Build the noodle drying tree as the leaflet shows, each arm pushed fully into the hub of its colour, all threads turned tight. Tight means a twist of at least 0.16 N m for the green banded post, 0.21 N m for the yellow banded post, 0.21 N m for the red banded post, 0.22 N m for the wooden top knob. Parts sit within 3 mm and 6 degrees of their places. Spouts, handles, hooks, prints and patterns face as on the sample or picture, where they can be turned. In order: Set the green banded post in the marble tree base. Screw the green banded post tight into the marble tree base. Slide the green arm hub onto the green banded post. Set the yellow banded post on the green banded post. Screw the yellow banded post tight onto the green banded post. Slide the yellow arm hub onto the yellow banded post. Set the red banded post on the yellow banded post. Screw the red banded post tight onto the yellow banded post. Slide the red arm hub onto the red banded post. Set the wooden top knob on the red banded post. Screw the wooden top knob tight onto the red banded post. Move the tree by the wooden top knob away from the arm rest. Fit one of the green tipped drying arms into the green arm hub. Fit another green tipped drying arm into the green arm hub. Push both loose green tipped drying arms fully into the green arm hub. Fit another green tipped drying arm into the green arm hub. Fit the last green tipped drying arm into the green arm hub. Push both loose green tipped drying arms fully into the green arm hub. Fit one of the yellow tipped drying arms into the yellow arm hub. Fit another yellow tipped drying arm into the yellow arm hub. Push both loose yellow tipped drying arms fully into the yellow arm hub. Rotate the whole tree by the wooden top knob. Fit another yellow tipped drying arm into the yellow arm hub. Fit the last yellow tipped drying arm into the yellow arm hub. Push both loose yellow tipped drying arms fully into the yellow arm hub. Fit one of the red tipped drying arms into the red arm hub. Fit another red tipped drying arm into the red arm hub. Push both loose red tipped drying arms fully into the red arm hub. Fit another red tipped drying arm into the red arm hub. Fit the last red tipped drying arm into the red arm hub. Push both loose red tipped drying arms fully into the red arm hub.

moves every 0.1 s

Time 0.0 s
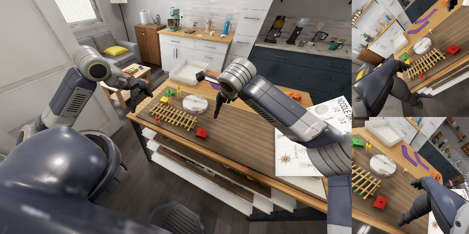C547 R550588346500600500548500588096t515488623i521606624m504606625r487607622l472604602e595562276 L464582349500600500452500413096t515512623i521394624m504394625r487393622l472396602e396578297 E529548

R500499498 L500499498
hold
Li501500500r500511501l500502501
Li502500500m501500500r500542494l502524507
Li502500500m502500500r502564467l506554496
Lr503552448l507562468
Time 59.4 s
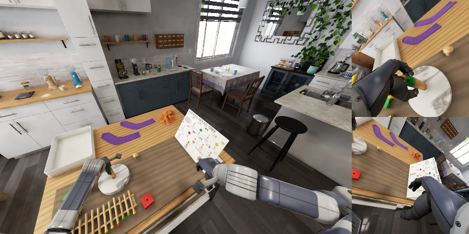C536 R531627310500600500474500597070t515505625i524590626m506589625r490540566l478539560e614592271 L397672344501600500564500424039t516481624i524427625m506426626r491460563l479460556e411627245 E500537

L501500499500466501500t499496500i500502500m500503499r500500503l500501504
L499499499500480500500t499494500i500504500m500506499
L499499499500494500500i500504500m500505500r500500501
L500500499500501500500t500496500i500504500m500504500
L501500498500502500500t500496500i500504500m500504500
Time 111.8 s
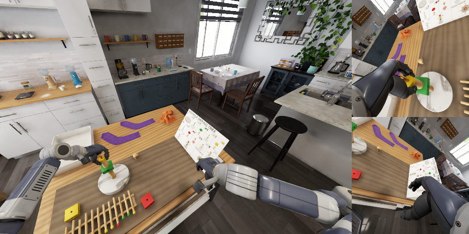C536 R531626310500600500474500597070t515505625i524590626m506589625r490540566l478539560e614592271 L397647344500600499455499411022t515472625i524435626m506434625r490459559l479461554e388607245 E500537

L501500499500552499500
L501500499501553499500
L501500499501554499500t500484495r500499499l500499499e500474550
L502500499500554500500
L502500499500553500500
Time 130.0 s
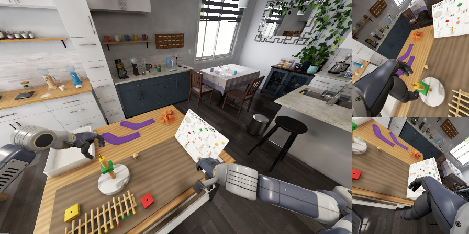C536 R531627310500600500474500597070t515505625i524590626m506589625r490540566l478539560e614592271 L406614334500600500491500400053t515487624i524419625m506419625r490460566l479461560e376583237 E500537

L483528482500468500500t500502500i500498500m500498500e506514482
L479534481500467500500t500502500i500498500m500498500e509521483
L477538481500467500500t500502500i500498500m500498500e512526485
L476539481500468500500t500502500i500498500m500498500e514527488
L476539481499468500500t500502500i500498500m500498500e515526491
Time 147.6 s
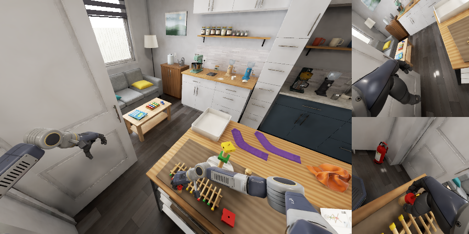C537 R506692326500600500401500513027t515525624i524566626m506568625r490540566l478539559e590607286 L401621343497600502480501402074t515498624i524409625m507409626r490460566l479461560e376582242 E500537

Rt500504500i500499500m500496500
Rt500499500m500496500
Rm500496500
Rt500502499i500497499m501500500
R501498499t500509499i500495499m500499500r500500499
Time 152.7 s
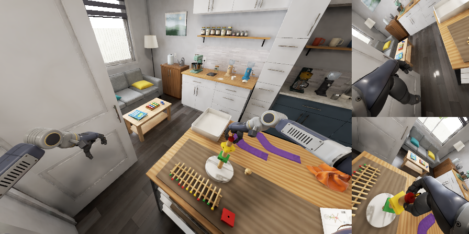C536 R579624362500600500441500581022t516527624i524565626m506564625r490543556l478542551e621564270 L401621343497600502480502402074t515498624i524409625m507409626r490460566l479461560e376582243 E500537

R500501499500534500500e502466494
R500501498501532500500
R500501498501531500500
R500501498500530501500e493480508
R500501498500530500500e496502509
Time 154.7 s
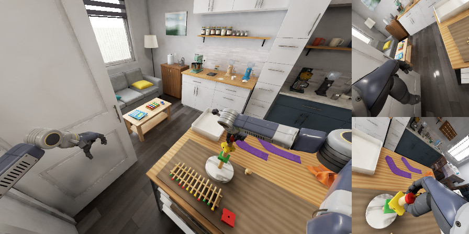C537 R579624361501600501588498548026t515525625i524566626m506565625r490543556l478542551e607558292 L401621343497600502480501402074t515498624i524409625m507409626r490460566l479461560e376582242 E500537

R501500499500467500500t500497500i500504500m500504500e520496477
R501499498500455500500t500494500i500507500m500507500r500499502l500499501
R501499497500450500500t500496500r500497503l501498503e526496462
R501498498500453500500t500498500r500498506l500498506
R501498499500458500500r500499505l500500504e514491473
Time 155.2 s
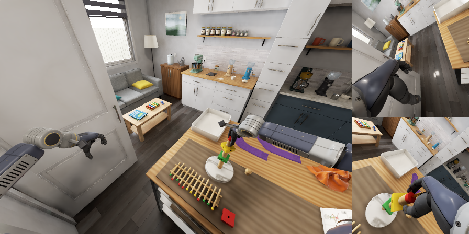C536 R579624361501600501525499597038t514520625i524573626m506573625r490541561l478540555e619556275 L401621343497600502480502402074t515498624i524409625m507409626r490460566l479461560e376582242 E500537

R500499499500462501500l500500503
R500499500501465501500r500500502l500500502
R500499500501467501500r500500502
R501499499501468500500r500500502l500500502
R501499499501467499500r500500502l501500501
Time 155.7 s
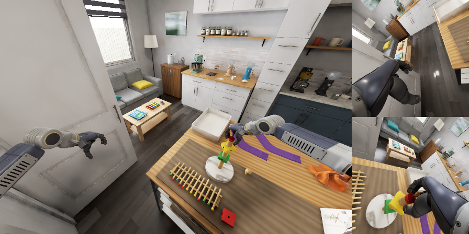C537 R579624361499600501462499592038t514520625i524573626m506573625r490541564l478540558e623560267 L401621343497600502480501402074t515498624i524409625m507409626r490460566l479461560e376582242 E500537

R501499499500466499500l501500501e496535506
R500499499500465500500r500500501
R500500499500460500500l500499501
R500500499500453499500
R499500499500448499500e473499545
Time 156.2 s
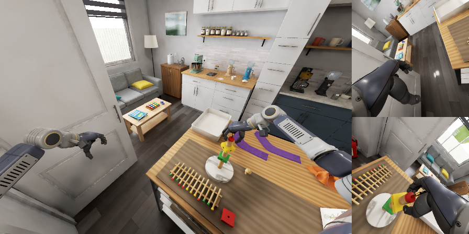C537 R579624361499600500408499539038t514520625i524573626m506573625r490541566l478539560e617574276 L401621343497600502480501402074t515498624i524409625m507409626r490460566l479461560e376582242 E500537

R499500499500445499500
R500498499500451499500
R500498498500461499500t501502500i500498500
R500498497500476498500t501506500i500494500m500496501
R501499497
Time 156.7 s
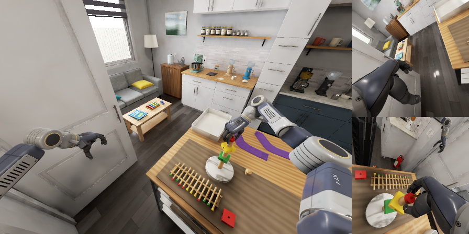C537 R578624361500600500404500471032t515523625i524569626m506571626r490541566l478539560e601571296 L401622343497600502480501402074t515498624i524409625m507409626r490460566l479461560e376582241 E500537

R502500498500501499500t500505500i500494500m500495500
R502500498500504500500t500505500i500494500m500494500
R502500498500511500500t500500499i500494500m500494500e510500491
R501500499500522500500i500499500m500494500
R501500499500535499500t501505499i499496499m500498499
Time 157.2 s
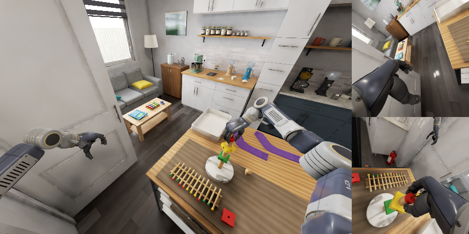C537 R579624361500600499401500488025t515525624i524565626m506565626r490541566l478539560e605571292 L401621343497600502480501402074t515498624i524409625m507409626r490460566l479461560e376582242 E500537

R502500499501547499500t501512498i499494498m500496498r500500498l501501498e535509457
R502499498501552500500t502518496i498491497m500495497r500500497e533503453
R502499498501552501500t502518496i498490497m499493497l501500497e526494460
R501499499501548501500r500500497l501500497e519483469
R500499499501542500500t503515496i498489497r500500497
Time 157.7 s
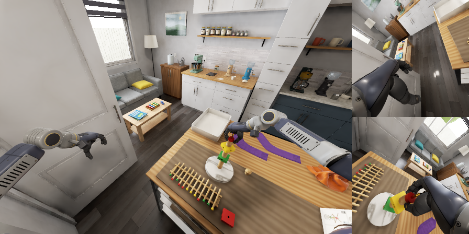C536 R579624361501600499435501576022t514528624i524566626m506565626r490540562l479539556e621570271 L400621343497600502480501402074t515498624i524409625m507409626r490460566l479461560e376582242 E500537

R500499499501537500500l500500498e507470489
R500499499501535500500t502513496i499490497m500494497r500500497l500500498
R500499499501534500500t502511498i499491498m500495498l500500498e499473501
R500499499501533501500t502511497r500501497l500501498e497494506
R500499499500533501500l500501498e496511510
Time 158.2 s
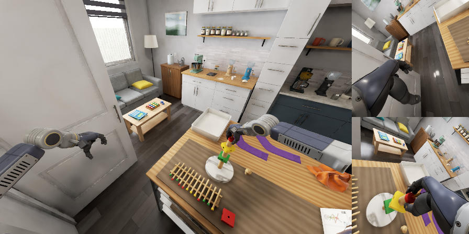C537 R579624361500600500494500600023t514527624i525565626m506565625r491541558l479540553e622557269 L401621343497600502480501402074t515498624i524409625m507409626r490460566l479461560e376582242 E500537

R500500499500537500500t502512497l500501498
R500500499500542500500t503514497i498491497m500495498r499501498
R500499499500546500500t503515496i498490497m500494498l500501499
R500499499500551500500t503516496r499501499e475503540
R500499500500552499500r500501499
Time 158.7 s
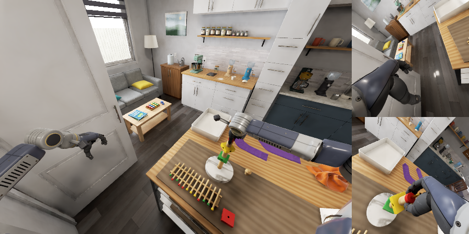C537 R579625361500600500571500570022t514527624i524565626m506564625r490542556l478541551e615561282 L401622343497600502480501402074t515498624i524409625m507409626r490460566l479461560e376583242 E500537

R500500499500543499500e472504536
R500499499500531500500i498490497
R501499499500516500500
hold
R501499499499501500500
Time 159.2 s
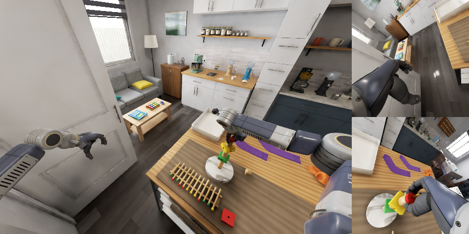C537 R579624361500600500592500539022t513527624i524564626m506564625r490543556l478542551e606562292 L401622343497600502480501402074t515498624i524409625m507409626r490460566l479461560e376582242 E500537

hold
Rt504513497i498491497m500495498
Rt503508499i499495499m500497499
R501499499500498500500t501502500i500499500m500499500
R501499499500494500500t500499500i500501500m500501500
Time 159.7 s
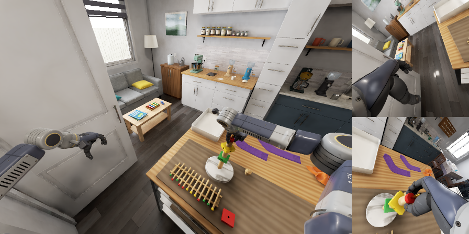C537 R579624361500600499591500541024t514526625i524565626m506565626r490543556l478542551e606562292 L401622343497600502480501402074t515498624i524409625m507409626r490460566l479461560e376582242 E500537

R500500499500483500500t500498500i500502500m500503500
R500500499500470500500t500497500i500504500m500504500e518494480 Le500501502
R501500498500457501500t500496500i500507500m500505500r500500501l500500501
R501500498500450501500t501495500i500507500m500506500r500500503l500500503e527497462
R501499497501451500500t501497499i500504499r500497505l500499503
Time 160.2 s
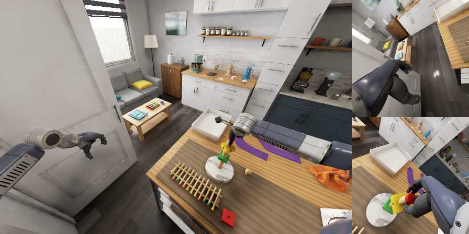C537 R579624361501600499542501591037t514521625i524573626m506572626r490542558l478541553e617560279 L401621343497600502480501402074t515498624i524409625m507409626r490460566l479461560e376582242 E500537

R501499498501455500500m501502500r500498506l501498506e516493470 Le500500502
R500499499500459501500t501500500r500499503l500499503
R500499500500463501500r500500502l500500503
R500500500500465501500r500500502l500500502
R501500499500466500500
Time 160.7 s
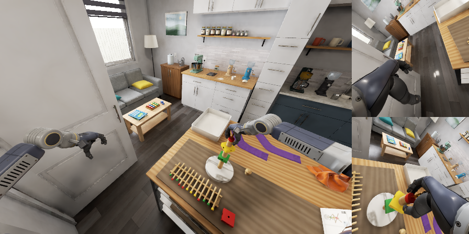C537 R579624361500600499471501596038t515520625i524573625m507573626r490540563l478540558e623561268 L401621343497600502480501402074t515498624i524409625m507409626r490460566l479461560e376582242 E500537

R501499499501465500500r500500502
R501499499501464500500r500500502
R500500498500462500500r500500502l501499501e489529517
R499500498500457500500
R500500499500452500500
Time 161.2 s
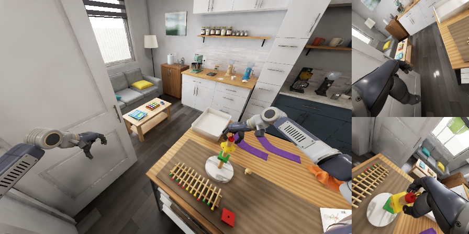C536 R579624361500600500414500551038t515520625i524573625m507573626r490540566l479539559e618575273 L400621343497600502480502402074t515498624i524409625m507409626r490460566l479461560e376582242 E500537

R500500499500448500500e471497547
R499500499500446500500
R500498499500453499500
R500498498500465499500t500504500i499497500m500496500
R501498498500481499500t500506500i499495500m500494500
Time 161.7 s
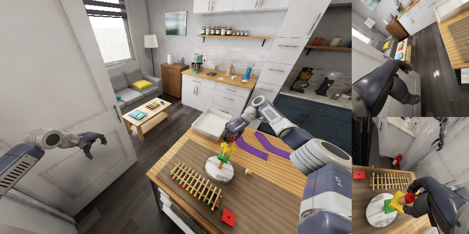C537 R579624361500600500404499472034t515522625i524572625m507571626r490540566l479539560e602572295 L401622343497600502480501402074t515498624i524409625m507409626r490460566l479461560e376582241 E500537

R501500497500495499500
R502500497500502499500t500505500i500495500m500494500
R502500498500505500500t500505500i500495500m500494500
R501500499500514500500t500500499m500499500e512501489
R501500499500526500500t500503499i500499500m500497499
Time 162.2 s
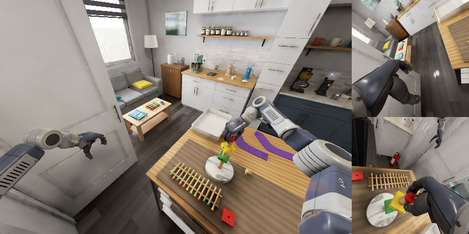C537 R579624361500600499401500486025t515526625i524566626m507566626r490540566l479539560e603572294 L401622343497600502480501402074t515498624i524409625m507409626r490460566l479461560e376582242 E500537

R501500498500540500500t501509498i500497499m499495498r500500499l500500499e534508462
R502500498501550500500t502516496i499494498m499492497r500500497l500500497
R501499497501552500500t503517496i499492498m499492497l501500497
R500499498501551500500m500492497r500500497e523497461
R500499499501546500500i499491498r500500497l501501497
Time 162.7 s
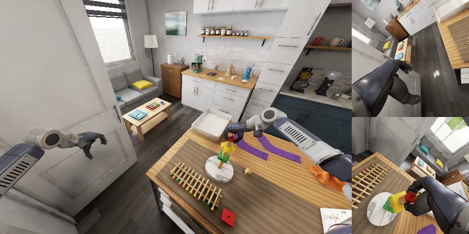C537 R579624361501600499428501569022t514529624i524567626m506565626r490540563l479539556e619574273 L400621343497600502480501402074t515498624i524409625m507409626r490460566l479461560e375582242 E500537

R499499499501540501500m500491497
R499499499501537501500r500500497e507478490
R499499499500536500500t503514496i498492498m500493497r500500497l500500498e503479498
R499499498500536500500t503515496m500493497l500500498
R499499499501537500500t503516496m500492497r500501497l500500498
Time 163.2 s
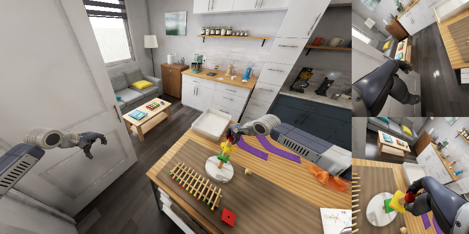C537 R579624361501600500489501599022t514528624i524566626m506564626r490540558l479540553e623565267 L401621343497600502480501402074t515498624i524409625m507409626r490460566l479461560e376582242 E500537

R499499499500539500500l500501498
R499499499500542500500
R500499500500546500500
R500499500500551500500r499502499l500501499e476500540
R500499500500553500500
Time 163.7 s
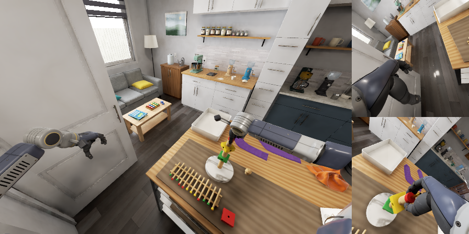C536 R579623361500600500568500573022t514528625i524566626m506564626r490542556l478541551e616562281 L401621343497600502480501402074t515498624i524409625m507409626r490460566l479461560e376582243 E500537

R500499500500546499500
R500499500500535499500e475504528
R500499499500519500500t505517495
hold
hold
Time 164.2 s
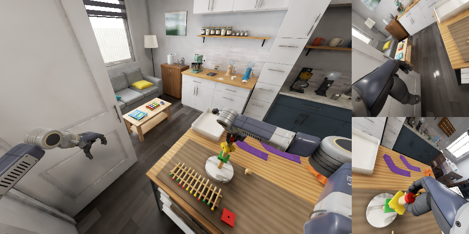C537 R579624361500600501592500539022t514528624i524565626m506564626r490543556l478542550e607565292 L401622343497600502480502402074t515498624i524409625m507409626r490460566l479461560e376582242 E500537

R501499500499501500500
hold
hold
R500499500500499500500t504513497i499494498m500495498
R501499500500495500500t502504499i500498499m500498499
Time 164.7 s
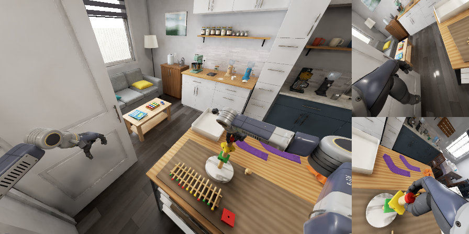C536 R579624361501600500592499540022t514528624i524566625m506564626r490543556l478542550e606565292 L401622343497600502480501402074t515498624i524409625m507409626r490460566l479461560e376582242 E500537

R501499500500485500500t500499500i500501500m500501500
R501499500500473500500t500498500i500502500m500502500e516494483
R501500499499459501500t500498500i500504500m500503500
R501500498499450501500t500497500i500505500m500504500e528498461
R501499497500450500500t500495499i500506500m500508499r500500503l500499503
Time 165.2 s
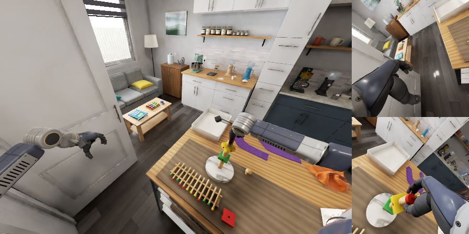C537 R579624361501600500546500589032t514523625i524570625m506568626r490543556l478542551e617563279 L401622343497600502480501402074t515498624i524409625m507409626r490460566l479461560e376583242 E500537

R501500497500454500500t501495499i500504500m500506499r500499504e517493470 Le500499501
R501500498500458501500t501498500i500502500r500498507l501498506
R501498500500462501500r500499504l500499503
R500499500500464501500r500500504e504508491
R500500500500465501500t500501500r500500502l500500502
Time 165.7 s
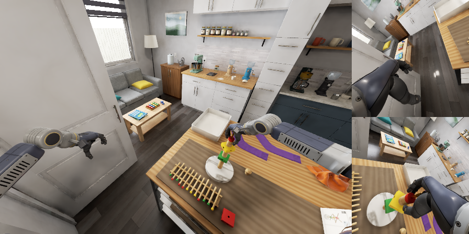C537 R579624361500600499473501596038t515520624i524573625m506573625r490541563l478540556e623562268 L401621343497600502480501402074t515498624i524409625m507409626r490460566l479461560e376582242 E500537

R501499499501464500500r500500502
R501499498501463500500r500500502
R500499498500462500500l501500502e488532516
R500500499500457500500m500499500r500499501
R500502499500451500500r500499501
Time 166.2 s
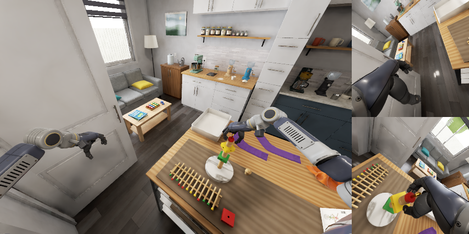C536 R579624361500600500420500560038t515520624i524573625m506573625r490541566l479539559e618577273 L401621343497600502480502402074t515498624i524409625m507409626r490460566l479461560e376582242 E500537

R499501499500447499500
R499500499500446499500e464485551
R500498498500453500500
R500497498500464500500t500503500i500497500m500497500
R501498498500481499500t500505500i500495500m500496500
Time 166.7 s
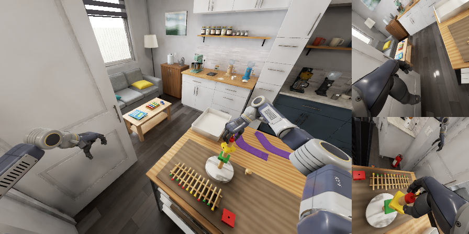C537 R578624361499600500404499472035t515522624i524572625m506571625r490540566l479539559e601572295 L401622343497600502480501402074t515498624i524409625m507409626r490460566l479461560e376582242 E500537

R502499498500496499500i500495500m500496500
R502500497500502499500t500504500i500495500m500496500
R501500498500505500500t500504500i500495500m500496500
R501500499500514500500t500504500i500495500m500496500e513500487
R501500499500526500500t500499500i499500500m500498500
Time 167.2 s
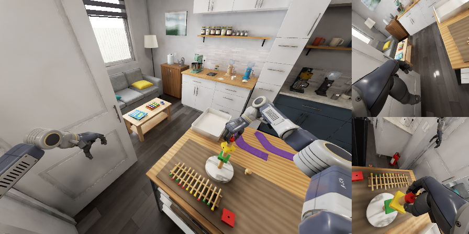C537 R579624361500600499401500486025t515526625i524566626m506566625r490540566l479539559e603572294 L401621343497600502480501402074t515498624i524409625m507409626r490460566l479461560e376582242 E500537

R501500498500539500500t501505499i499497499r500500499
R501500498501550500500t502512497i499494498m500496498r500500497l500500498
R502499498501552500500t502517495i499491497m500494497e530505455
R501498498501550500500i499492498r500500497l501500497
R500498499501546500500i499490498m500493498r500500497
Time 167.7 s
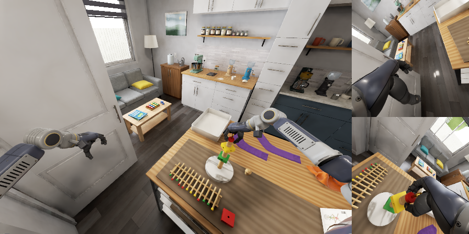C537 R579625361501600499422501562023t514529624i524566625m506566625r490540563l479540557e619575273 L400621343497600502480501402074t515498624i524409625m507409626r490460566l479461560e375582242 E500537

R499498499501542500500l501501498e512484480
R499498499501539500500t503514496r500500497l500500498
R500498499501537500500t503510498i498493498m499495498l500500498
R500498499500536500500i498494498r500501497l500500498e500488503
R500499499500536501500r500501497l500501498
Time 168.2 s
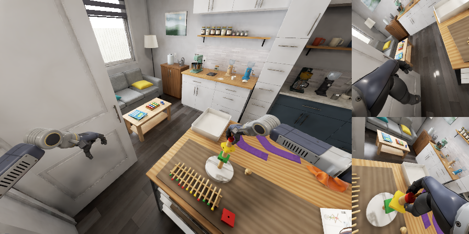C537 R579625361501600499490501600023t514527624i524565626m506565625r490540559l479540553e623567267 L401621343497600502480501402074t515498624i524409625m507409626r490460566l479461560e376582242 E500537

R500499499500539500500m500496499l500501498e493494517
R500499499500543500500t503513497i499493498r500501498l500501498
R500499500500547500500t503514496i499492497m500495498e482496534
R500499500500551500500t503516496i499491498m500494498r500501499l500501499
R500499500500552500500r499502499e470503542
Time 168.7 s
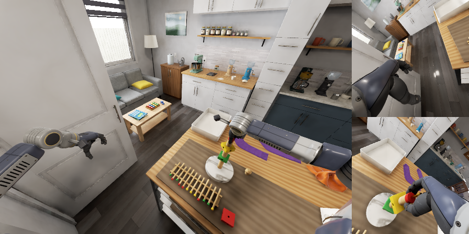C536 R579624361500600500562500579022t514527624i524565625m506564625r490541556l478541551e615565281 L401621343497600502480501402074t515498624i524409625m507409626r490460566l479461560e376582242 E500537

R500498499500545499500
R500499499500533499500
R501499499500518500500
hold
R501499499
